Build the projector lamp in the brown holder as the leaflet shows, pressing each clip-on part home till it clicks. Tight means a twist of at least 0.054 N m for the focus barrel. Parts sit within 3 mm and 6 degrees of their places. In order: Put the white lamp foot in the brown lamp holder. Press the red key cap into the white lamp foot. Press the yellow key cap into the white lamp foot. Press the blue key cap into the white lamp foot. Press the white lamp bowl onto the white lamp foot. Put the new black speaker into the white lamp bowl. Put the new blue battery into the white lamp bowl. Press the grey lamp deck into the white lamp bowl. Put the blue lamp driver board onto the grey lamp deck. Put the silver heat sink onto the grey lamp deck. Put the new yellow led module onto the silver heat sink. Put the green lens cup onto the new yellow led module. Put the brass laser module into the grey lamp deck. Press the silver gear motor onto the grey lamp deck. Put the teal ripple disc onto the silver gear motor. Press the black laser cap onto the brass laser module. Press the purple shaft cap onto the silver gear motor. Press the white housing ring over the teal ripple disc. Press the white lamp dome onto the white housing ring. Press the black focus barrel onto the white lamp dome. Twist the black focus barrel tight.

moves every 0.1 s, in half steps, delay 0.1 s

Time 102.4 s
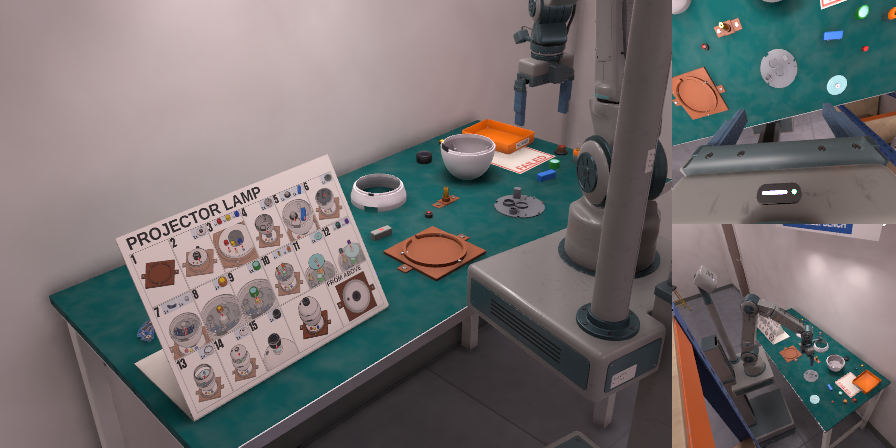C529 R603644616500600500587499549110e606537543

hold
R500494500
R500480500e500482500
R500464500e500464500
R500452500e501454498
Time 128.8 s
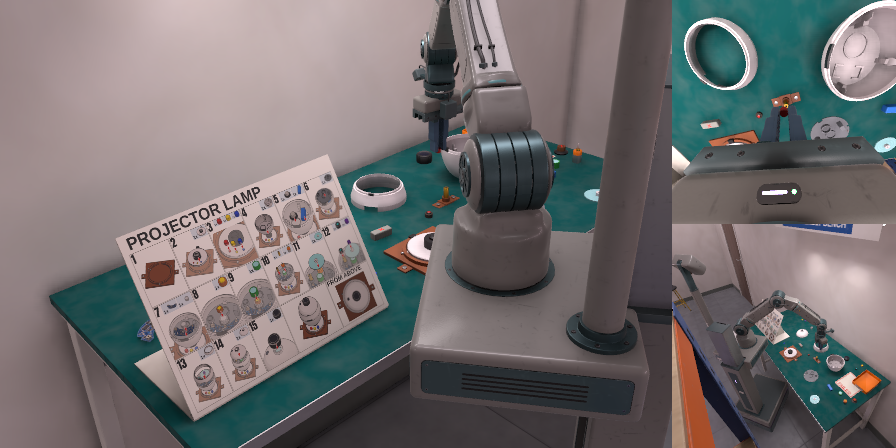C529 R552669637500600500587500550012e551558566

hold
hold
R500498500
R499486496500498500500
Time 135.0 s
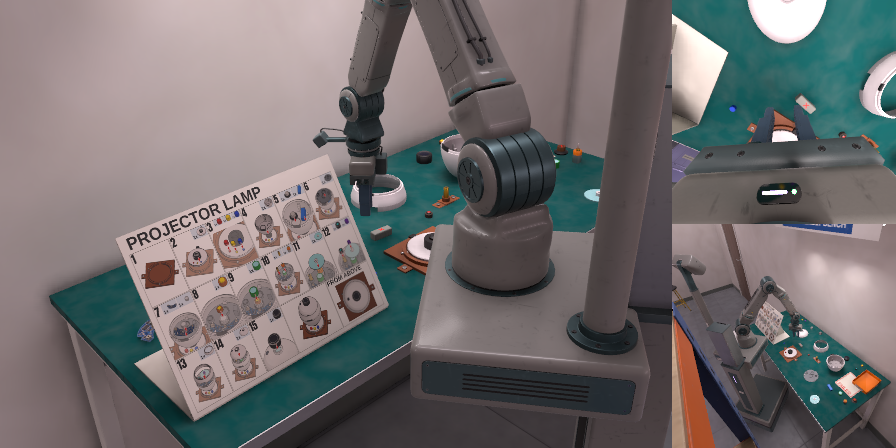C529 R501677587501600500519500598028e525546548

R371500535500526500500
R367502528500524500500
R364506520502524501500
R367508514502524501500
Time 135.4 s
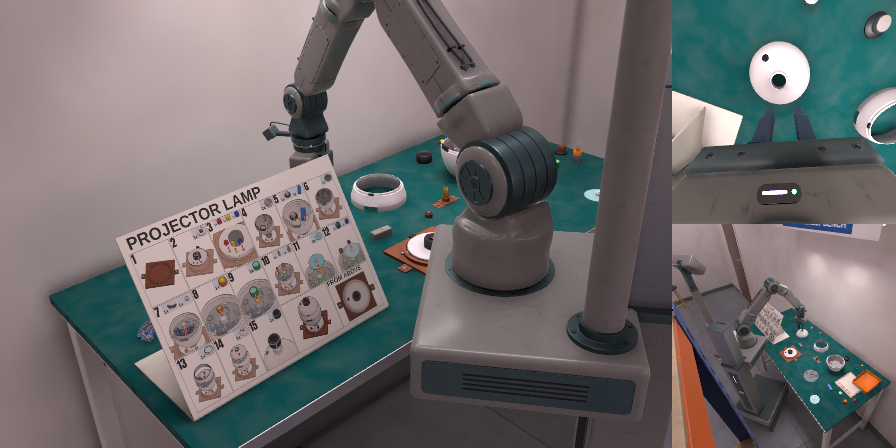C529 R470678594500600500539500592028e509555548

R366512505500524500500
R367518501500526500500
R367524495501524502500
R372528489502522501500
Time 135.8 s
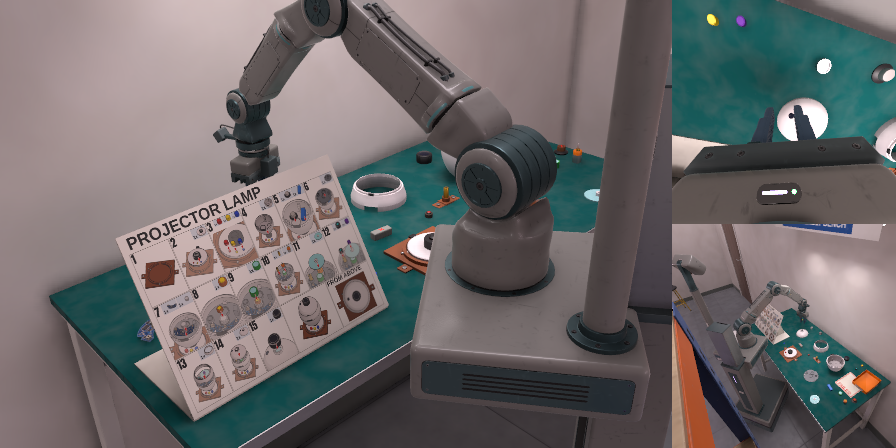C529 R442681595500600500555500584028e492570546

R379530485502522501500
R393530481500518500500
R414524483500514500500
R435518485501512502500
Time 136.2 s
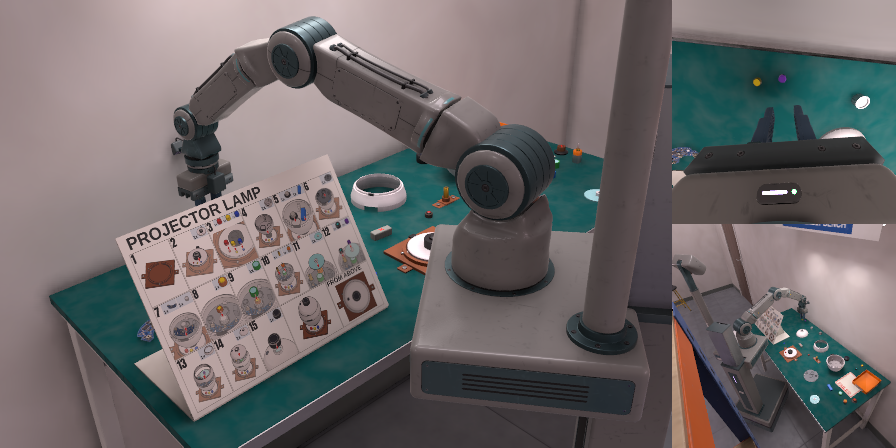C529 R420687591501600500566499575028e480589542

R454512490501508502500
R471508494501504502500
hold
hold
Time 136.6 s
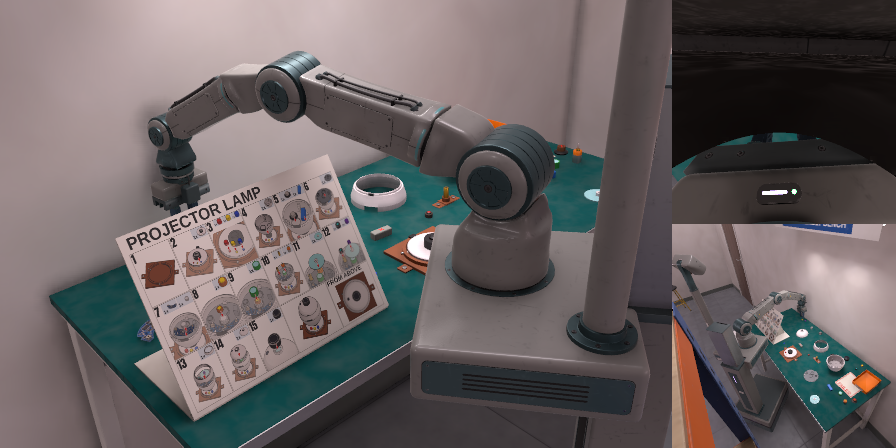C529 R413689590500600500569500572028e477596541

hold
R500500500
R500502500
R499514502
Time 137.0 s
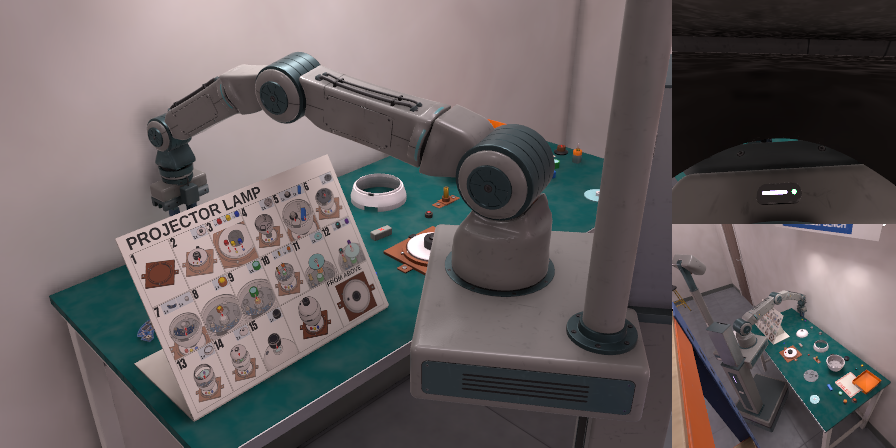C529 R413689590500600500569500573028e477596541

R499528504
R499536502
R500532500
R500522500
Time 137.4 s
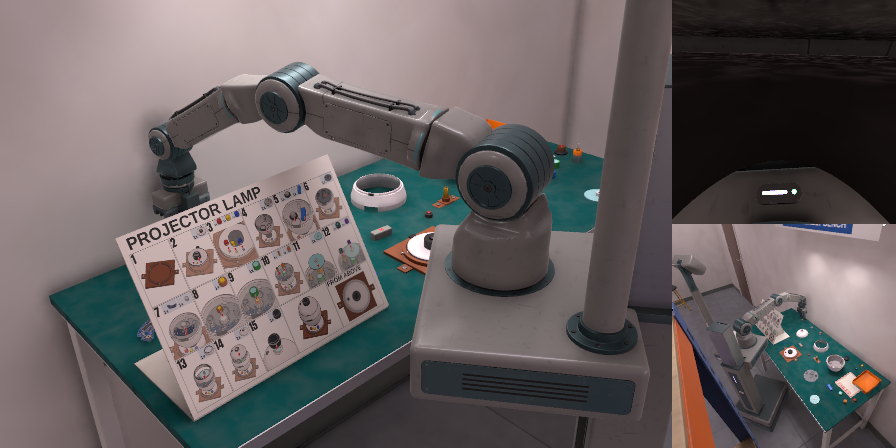C529 R413696590500600500569500573028e477601542

R500514500
R500508500
R500502500
hold
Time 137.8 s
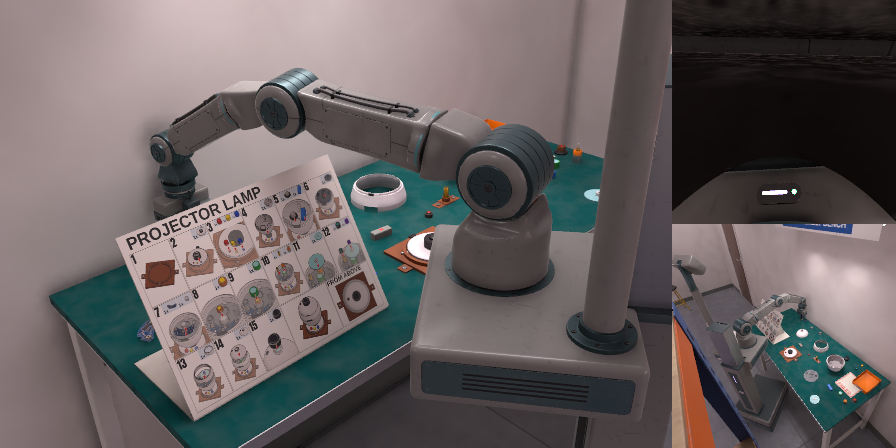C529 R413698590500600500569500573028e477603542

R500500500499500498472
hold
R500500500500500500500
hold
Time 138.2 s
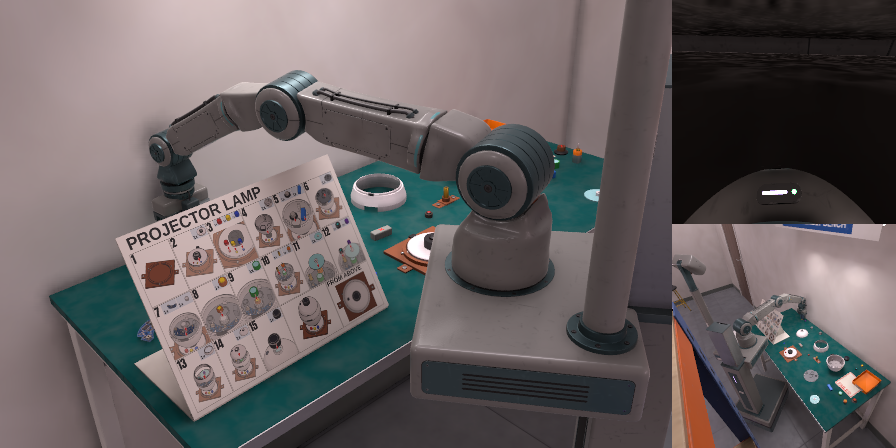C529 R412698590500600500569500573012e477604542

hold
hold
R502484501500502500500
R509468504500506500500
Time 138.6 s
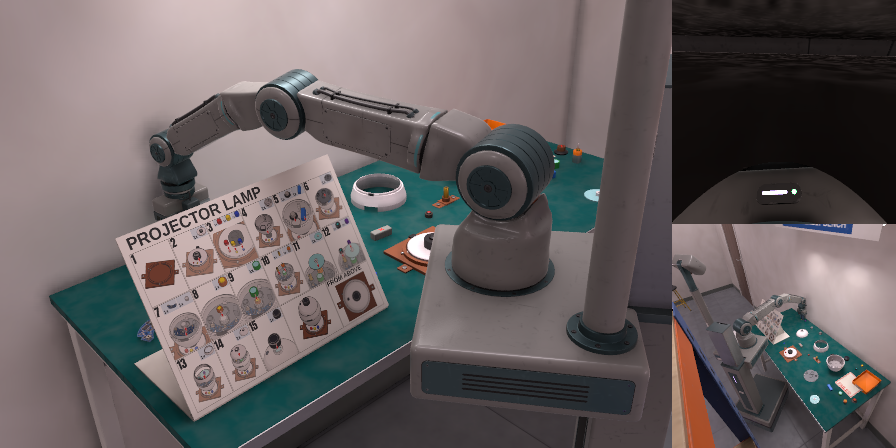C529 R413695591500600500570500572012e477603542

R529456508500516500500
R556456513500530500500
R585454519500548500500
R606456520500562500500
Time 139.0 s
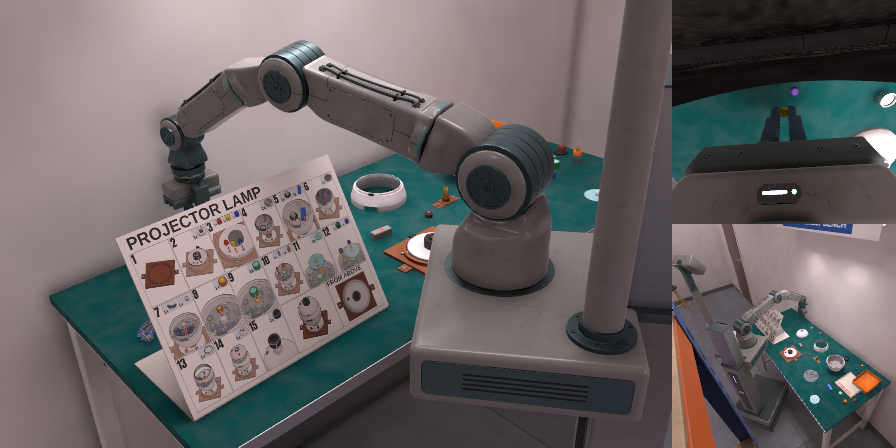C529 R423688593500600500583500556012e481586542

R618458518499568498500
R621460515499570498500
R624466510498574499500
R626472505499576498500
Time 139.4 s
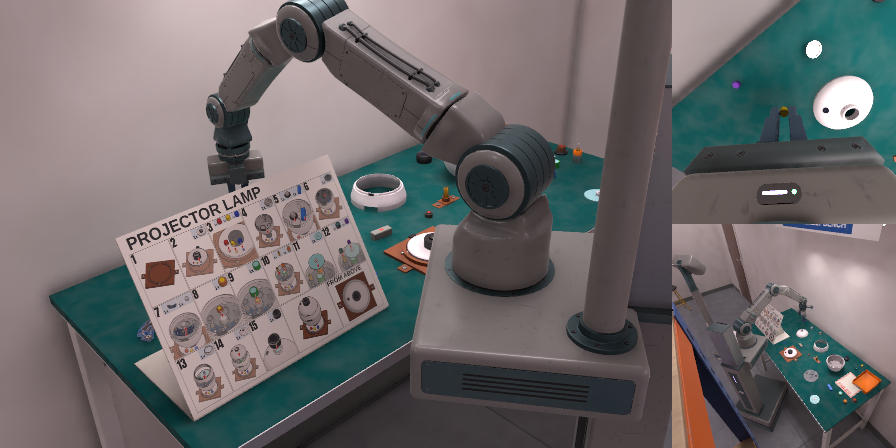C529 R449679596500600500600500508012e491567541

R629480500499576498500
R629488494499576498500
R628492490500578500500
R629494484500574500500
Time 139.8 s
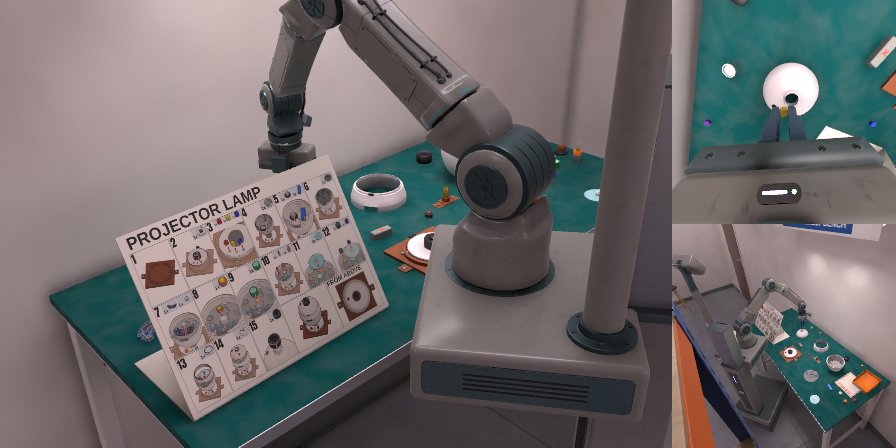C529 R476676595500600500588500453011e499555538

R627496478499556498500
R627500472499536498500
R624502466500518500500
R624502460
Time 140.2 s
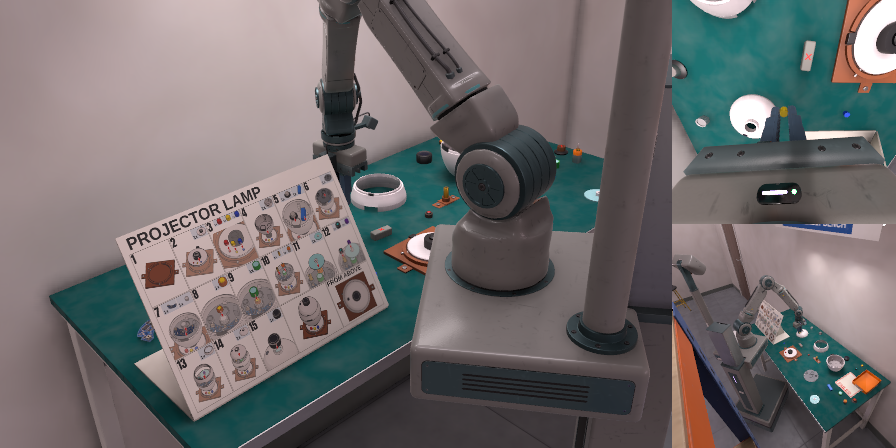C529 R502676589500600500570500429011e510546538

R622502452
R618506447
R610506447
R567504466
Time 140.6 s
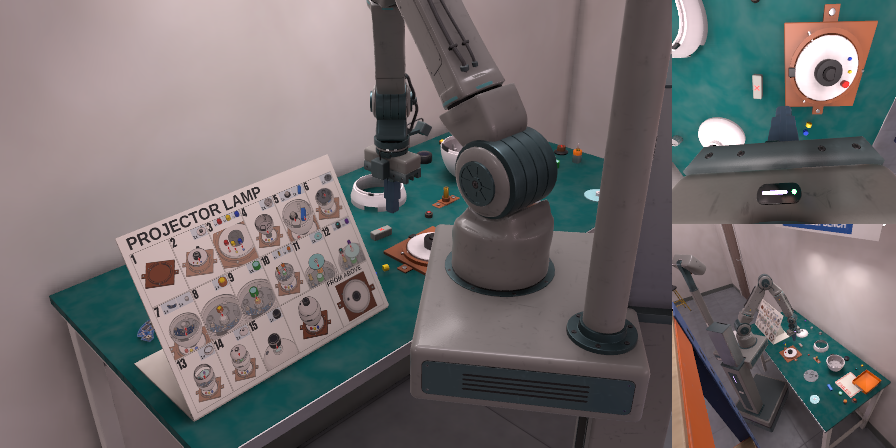C529 R529677577500600500570500429000e525539540

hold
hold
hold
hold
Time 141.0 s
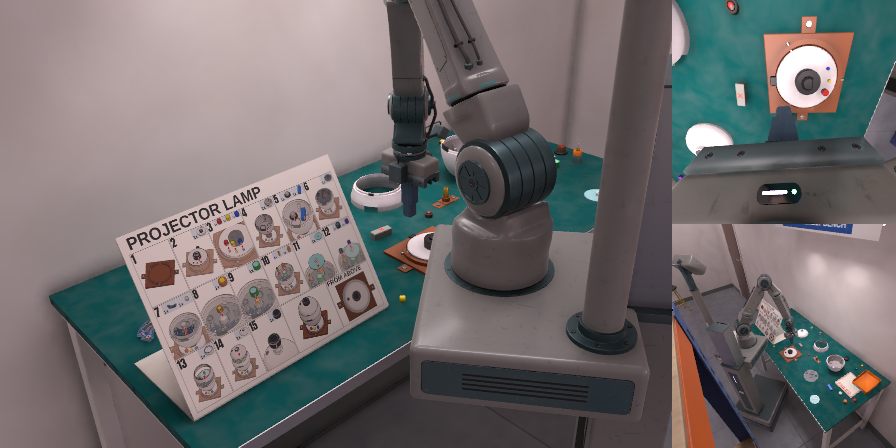C529 R530677577500600500570500429000e527539540

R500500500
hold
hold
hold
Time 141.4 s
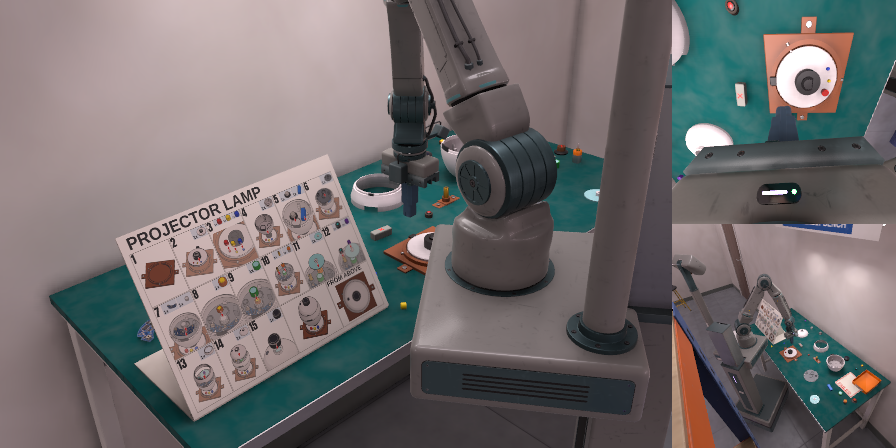C529 R530677577500600500570500429000e527539540

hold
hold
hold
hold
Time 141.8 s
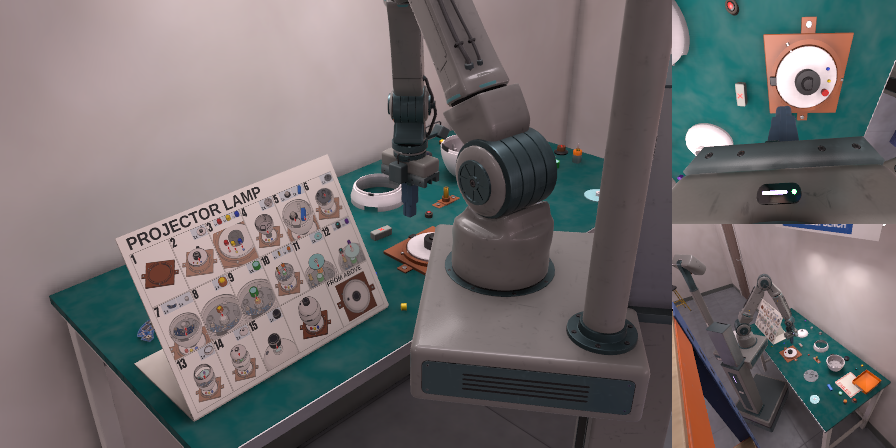C529 R530677577500600500570500429000e527539540

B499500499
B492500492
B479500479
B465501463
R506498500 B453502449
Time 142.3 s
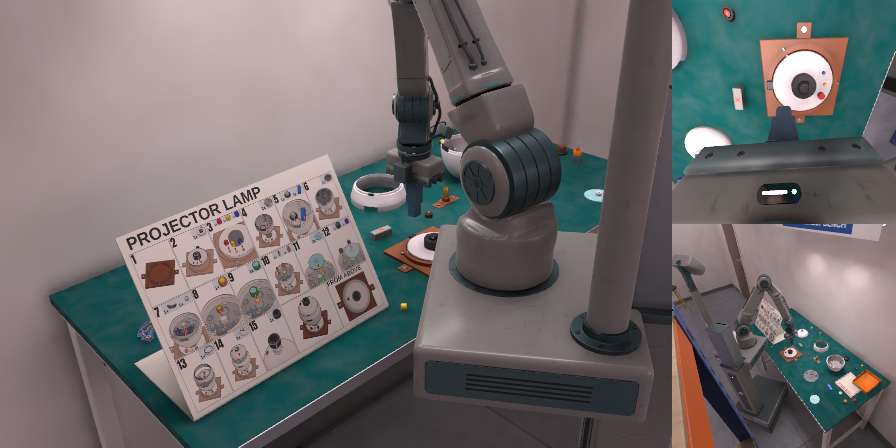C529 R538677577500600500568500427000e537539540

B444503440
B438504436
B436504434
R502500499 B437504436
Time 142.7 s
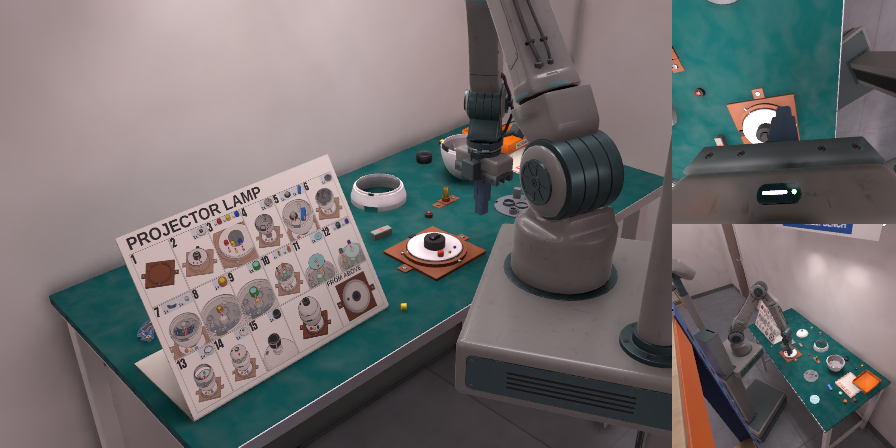C529 R577677574500600500555500416000e571539538

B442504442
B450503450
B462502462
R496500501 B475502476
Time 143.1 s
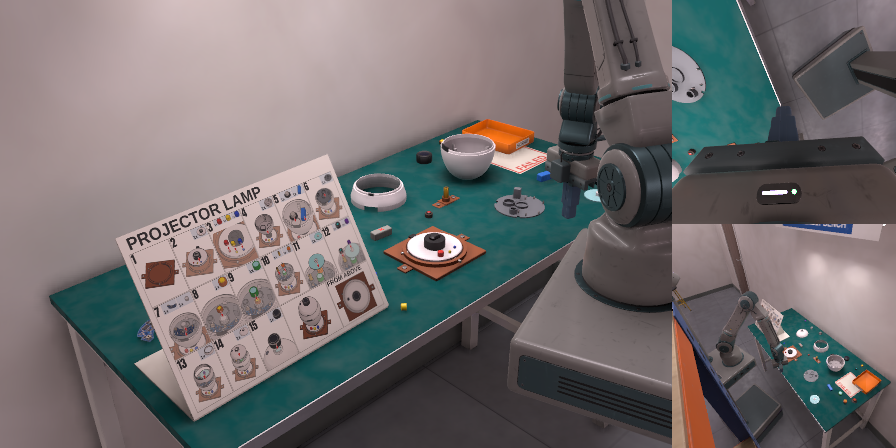C529 R614677565500600500540500408000e600539531

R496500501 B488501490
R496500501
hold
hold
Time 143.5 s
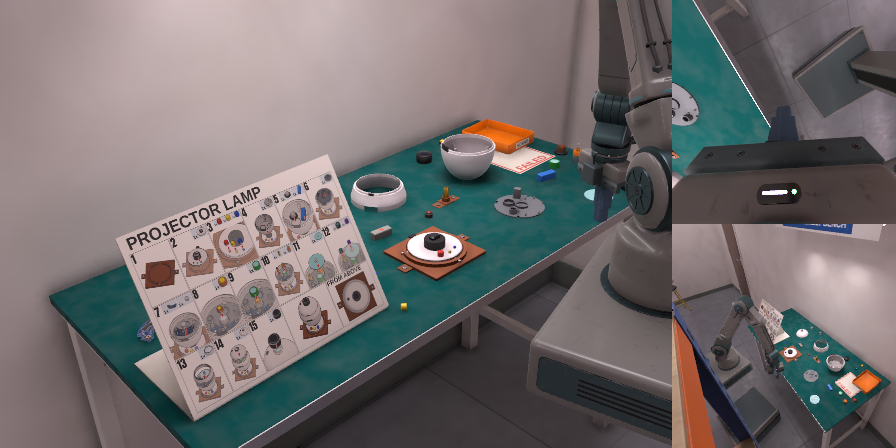C529 R620677562500600500538500407000e603539530

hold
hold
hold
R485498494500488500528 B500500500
